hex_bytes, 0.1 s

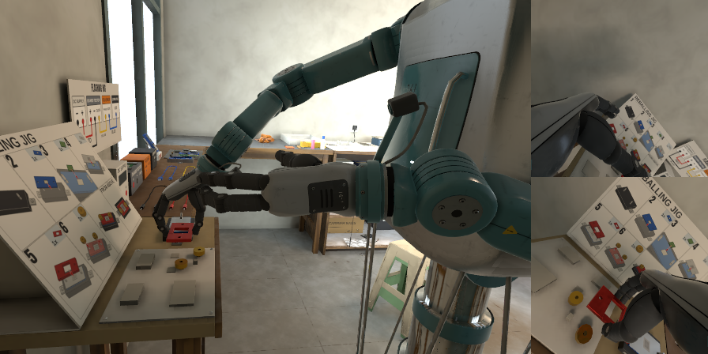R -169 292 640, -1 100 0, -99 -1 -16, 45, tips 15 16 124, 23 77 125, 7 77 125. L -17 90 388, -62 1 78, 77 -21 61, 96, tips 15 12 123, 21 -106 124, 4 -106 125. Camera 347, 1 25 97, 100 -6 0

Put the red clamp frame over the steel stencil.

6DE823801800800800AE4800800800800800800800800800800800800800800800000800800800800800800800800800
